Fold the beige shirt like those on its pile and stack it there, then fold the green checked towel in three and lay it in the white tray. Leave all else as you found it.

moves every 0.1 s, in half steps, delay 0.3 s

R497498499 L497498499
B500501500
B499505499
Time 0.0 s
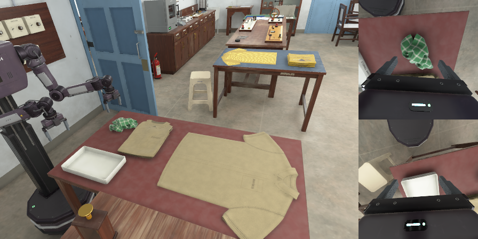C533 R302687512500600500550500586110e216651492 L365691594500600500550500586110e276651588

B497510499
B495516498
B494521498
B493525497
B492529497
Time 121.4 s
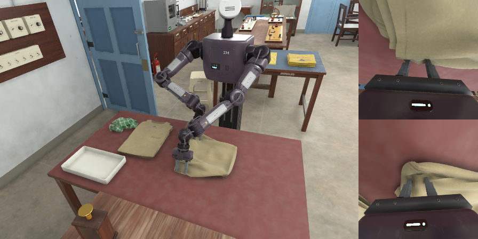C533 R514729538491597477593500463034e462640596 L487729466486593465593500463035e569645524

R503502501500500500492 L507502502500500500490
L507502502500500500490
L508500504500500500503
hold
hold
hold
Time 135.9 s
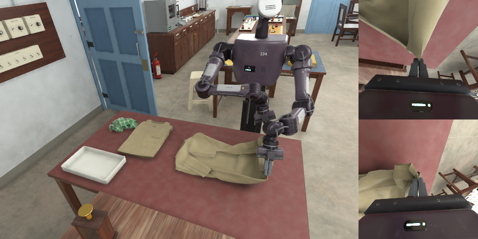C533 R620697502526587458590463478003e528638546 L590697425489589456597500477003e659658507

hold
hold
R509510495501504502500e516518503 L506510493499504503500
R516522486501508504500e532534505 L513520483500508504500
R519526482501510504500e537538508 L515526477500510506500
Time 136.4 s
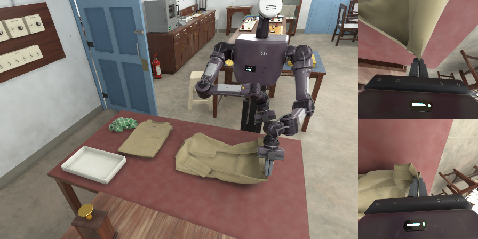C533 R620697502526587458590463478003e528638546 L590697425489589456597500476003e659658507

R518524480499510503500e538534510 L513526478500510506500
R517524483499510503500e536534510 L512524481500510506500
R517524483500508504500e538530510 L510522481500510506500
R517524483501508504500e538528510 L511524483500508504500
R517524483501510502500e535522508 L515526482500508504500
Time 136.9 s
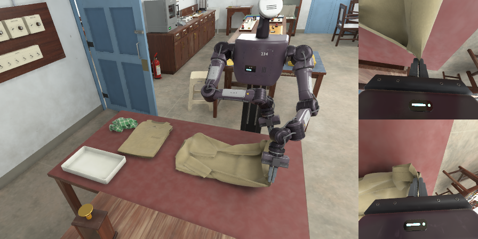C533 R625704497519589458589466470003e538648548 L594704419481589458595505468003e664657505

R517530489e522510502 L516528486
R519532493 L518530491
R519532495 L519534495
R519534495 L519534495
R519534493 L521534494
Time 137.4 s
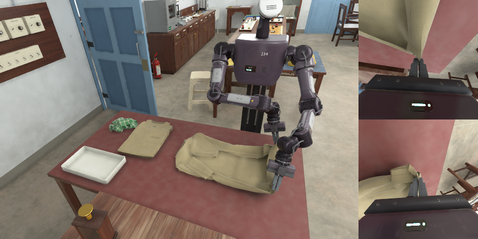C533 R630712493514589458588469464003e546653549 L598712414476588459592508463003e667655503

R519534493 L521534494
R519534495 L519534495
R519530495500500500500 L518530498
R510516498 L513516500
R503504503
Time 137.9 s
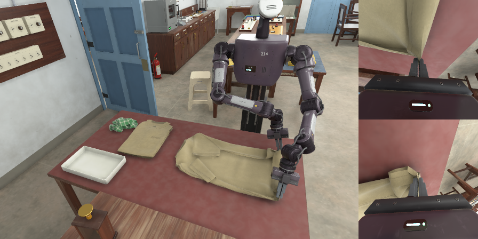C533 R636724490514589458588469464003e551653548 L604723412476588459592508463003e668655504

L501498504500500500500
R499498503
hold
L501498502
R501498502499500498514 L501498502499500498514
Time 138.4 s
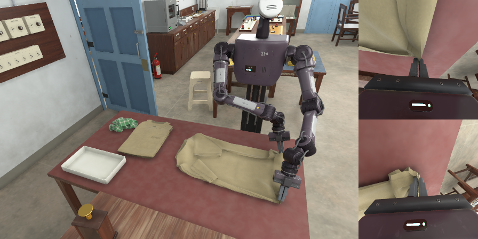C533 R637725490514589458588469464003e553653548 L605725411475588459592509463003e669655504

R498498501498500494507e492492495 L500498504495500493507
R496500501495500493517 L498500505493500488517
R496500500495500493500 L500502506494500485500
R497500499497500491525 L500500506494500483527
R496498495496500489500 L501500508492500484500
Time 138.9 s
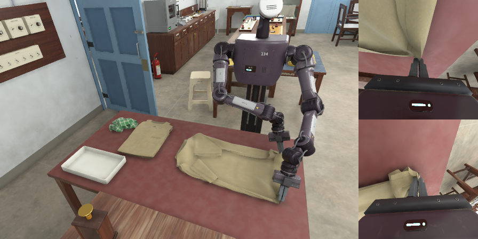C533 R637725489517588456587466465003e551652547 L605725412480588457593503463003e668655504

R495498493496500489526 L502502510492500484514
R495498491494500489500 L504504511494500483500
R495500491495500491500 L504502511495500487500
R500502494497500492500 L505500509497500492500
R502502495497500492500 L507502506
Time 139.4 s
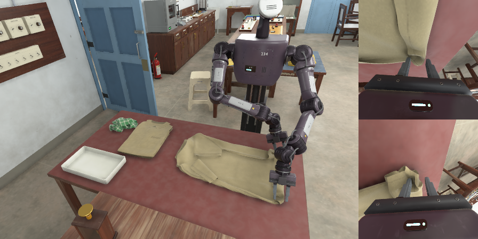C533 R636725487525584453583456466036e546651548 L606727413494587452592486463040e668655504

R502502495497500492500 L508502504
R504502494498500494500 L510502503
R512500493499500496500 L516500498
R523498494499500496500 L525500493
R525498493497500497500 L529498491
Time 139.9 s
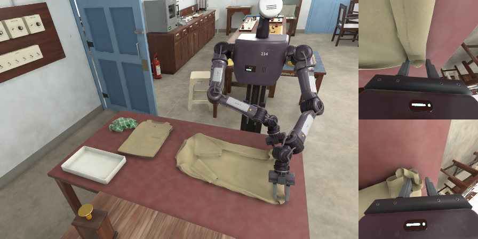C533 R637726485530582451580450467036e544651548 L608728414497587451591483463040e669656504

R524498491497500497500e520496490 L529498491
R525498493498500494500e520496490 L527496492
R523498492 L527496492
R521498494499500496500 L526496490
R523496494499500496500 L526498490
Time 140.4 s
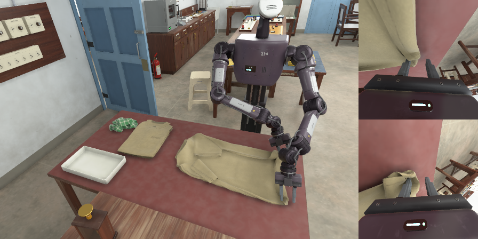C533 R643726482533580449578447468036e550651547 L616728411497587451591483463040e673655504

R523498492499500496500 L527498492
R524498491497500497500 L527498492
R523496494497500497500 L527498492
R516490496499500498504 L524490495500500500503
R501474502501500502500e501490491 L514470503
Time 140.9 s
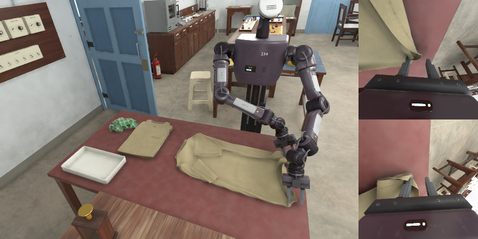C533 R650726479536578448577444469036e556652546 L623728408496587451591483463040e676654504

R488460507502500506507e488486490 L506454511499500498505
R482454509503500508500e486488492 L503448514
R482454509503500509511 L503448514
R484456508503500509500 L505450513
R484456508503500509503 L505452513500500500505e510496498
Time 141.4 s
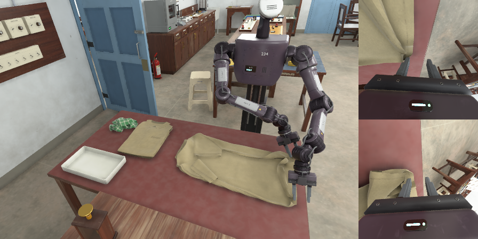C533 R650718480533579449578447468043e555649545 L627720409497587451591482463045e681654505

R484456508503500508500 L502450512e508494497
R486462507503500508500 L502456510
R491480505 L501476508
R499494503
hold
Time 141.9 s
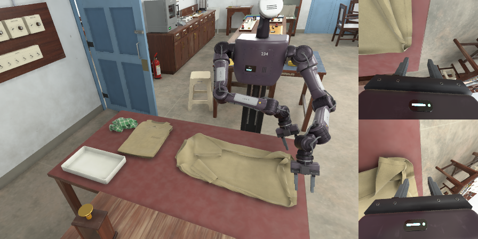C533 R646707481527583452582454467050e553649544 L628707411497587450591482463050e684654506

hold
R464500511500484504500 L497498514503512497503
R426500519502470510500e432484502 L494500525506524493505
R410500521502466512500e424476502 L491500529506528493500
R411502520500464513500e428476507 L491502529506528493508
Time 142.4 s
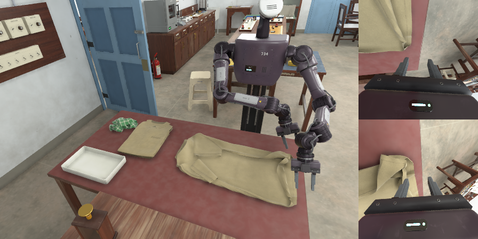C533 R643706482527584453585456471050e551648544 L628706412496588452590482459050e684654506

R416502520500464513500e431474510 L496502529507526491500
R416502520502464512500e437472513 L496500529507526491503
R414502521502464512500e440470516 L493500528508528493500
R411502520500466513500e442468517 L493500528508528493503
R413502519500466513500 L493500528507526491500
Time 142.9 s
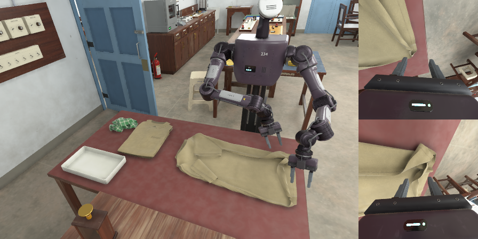C533 R619707487531588464594467501050e530642547 L627707420491591459574479436061e685653506

R413502519503466514500 L493500528507526491503
R414502521503466514500 L496500529508528493500
R413502519500464513500 L496500529506528493500
R413502519500464513500 L496500529506528493500
R412502522502466512500 L496500529507526491506
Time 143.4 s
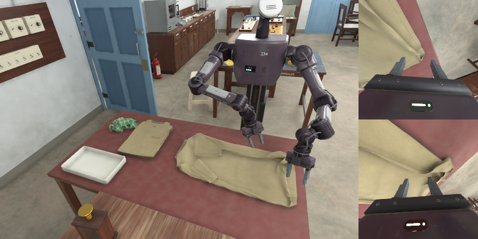C533 R595708492530592476592478532050e515633553 L625708427488594469553480418067e685652504

R411500520502466512500e468466518 L495500527507526491500
R411502520500466513500e472466517 L493500528508528493503e494484483
R411502518500466513500 L496502529508528493500e499478481
R411502520501464515500 L498500529505526492500e501474478
R411500520501464515500 L496500529507526491500e503466473
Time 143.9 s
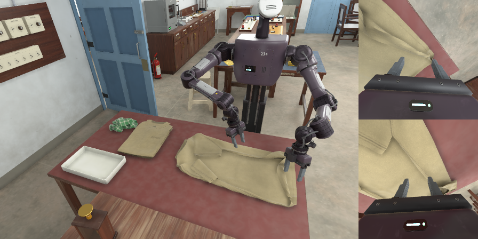C533 R570709496526596486578488562050e504625560 L624709434488597479528483405076e684650502

R413502519502466512500 L498500529508528493505e504460471
R411502518502466512500 L500500528508528493500e505460473
R413500517500466513500 L498500529508526493503e499462475
R411500520500466513500 L496500529508526493500e494464477
R411500518500464513500 L498500529505528492503e490466478
